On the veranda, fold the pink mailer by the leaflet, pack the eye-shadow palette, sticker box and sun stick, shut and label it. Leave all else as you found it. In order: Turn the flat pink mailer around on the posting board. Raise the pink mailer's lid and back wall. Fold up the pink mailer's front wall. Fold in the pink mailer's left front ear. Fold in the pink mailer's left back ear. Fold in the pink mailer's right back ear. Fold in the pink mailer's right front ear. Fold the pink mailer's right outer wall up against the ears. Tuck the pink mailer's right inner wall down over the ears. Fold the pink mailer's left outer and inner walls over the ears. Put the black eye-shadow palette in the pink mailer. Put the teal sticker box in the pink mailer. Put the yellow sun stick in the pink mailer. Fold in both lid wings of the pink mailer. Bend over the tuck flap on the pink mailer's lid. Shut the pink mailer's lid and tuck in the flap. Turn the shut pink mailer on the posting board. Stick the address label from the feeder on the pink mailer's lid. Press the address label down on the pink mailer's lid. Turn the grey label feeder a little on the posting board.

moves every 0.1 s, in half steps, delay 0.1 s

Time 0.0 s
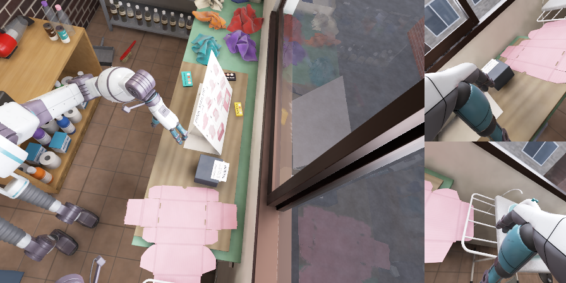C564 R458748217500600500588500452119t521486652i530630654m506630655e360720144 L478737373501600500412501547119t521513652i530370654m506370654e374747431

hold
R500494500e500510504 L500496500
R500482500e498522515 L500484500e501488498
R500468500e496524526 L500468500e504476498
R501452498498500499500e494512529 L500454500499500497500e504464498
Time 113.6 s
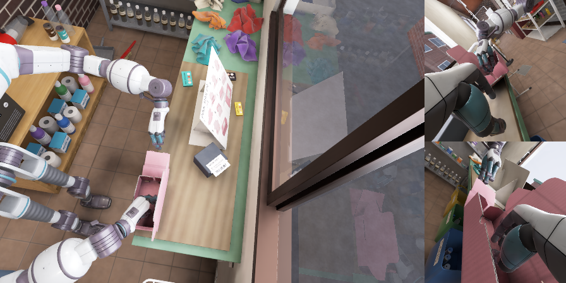C564 R463772298533593517547469582019t521544650i530583655m506584655e338754216 L468766376518594471510527596033t521479653i522406655m509446593e363728456

Rt502470505 L501502498
Rt503470504
Rt504471503
Rt504470503 L503500499
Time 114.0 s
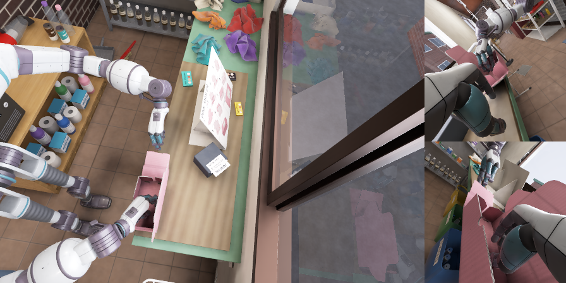C564 R463771298533593516547469582025t520538652i530583655m506584655e338754216 L468766376518594471510527596033t521479653i522406655m509446593e362728456

Rt504469503 L492500505501492498500t500503500i499496500
Rt505468503 L481500512500480496500t500507500i499492500
L470500515497474494500t500510500i500490500
Rt505467502 L470500515498474492500t500511500i500489500
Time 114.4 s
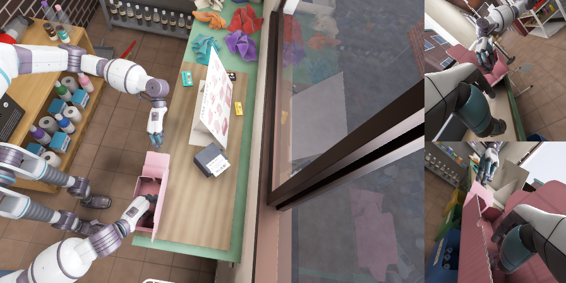C564 R463771298533593516547469583026t521537652i530583655m506584655e339754216 L465766378522594473502527596040t521483653i521400655m509446593e353728459

Rt505466502 L471502510498474492500t500511500i500489500
L470504508495474492500t500511500i500489500
Rt506465502 L466504506494474494500t500511500i500490500
L467506504494476494500t500511500i500490500
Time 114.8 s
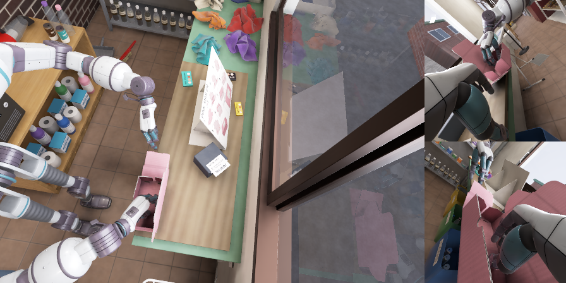C564 R464771298533593516547469583027t521536652i530583655m506584655e339754216 L459767380531592475485530594061t521497654i521386655m509446593e336728460

Rt506464502 L468506500494476494500t500511499i500490499
Rt506463502 L466510498494474494500t501510499i501491498
Rt506463501 L464510495491474495500t501507498i501494498
Rt506463501 L464512490491476495500t500504499
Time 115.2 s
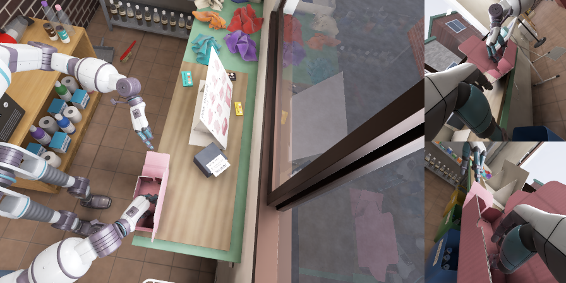C564 R464771298533593516547469583029t521534653i530583655m506584655e339754216 L452768381539589478470535589081t522511652i522373654m509446593e319730455

Rt506465500 L464514486490476497500
L465516484489476498500e418524442
Rt507469501 L466518482487476499500e422524435
Rt507471501 L467518478486476501500
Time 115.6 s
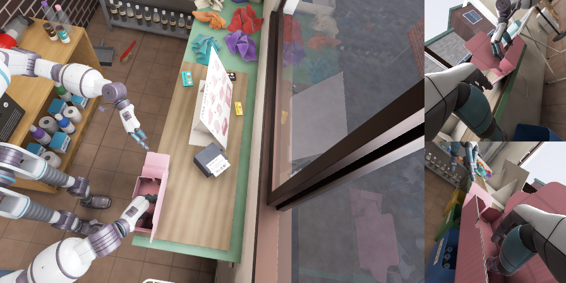C564 R463770298533593515547470583035t521528653i530583655m506584655e339754216 L444771379545587478456543579083t521514652i522374654m509446593e302734444

Rt507472501 L468520472486478504500
Rt507473501 L470522468485480505500
Rt507474501 L474524466484480507500
Rt507475501 L477526463483482509500
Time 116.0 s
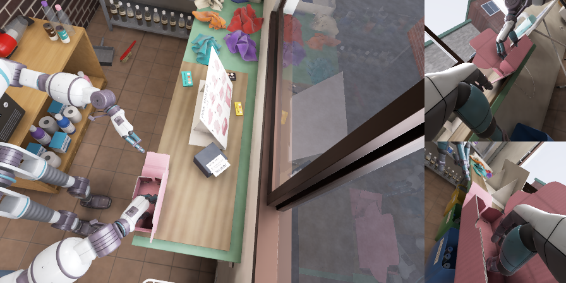C564 R463770298533593515547470583034t521529653i530583655m506584655e339754216 L436775374546585476444549566083t521514652i522374654m509446593e289738432

Rt507476501 L481526461482484510500
Rt507477501 L487526462483486513500e472522433
L492526463484486516500
Rt507478502 L497526461483488518500
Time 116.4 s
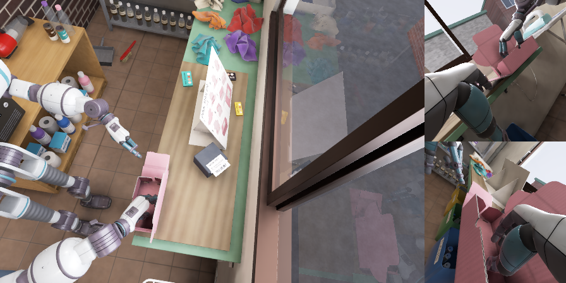C564 R463771297533593515547470583033t521530653i530583655m506584655e339754216 L432780366542586470433552553083t521514652i522374654m509446593e283742418

L503528464484492519500
Rt507479502 L508526467483494520500
Rt507479502 L511522469485494521500
Rt507480502 L517522471488494521500
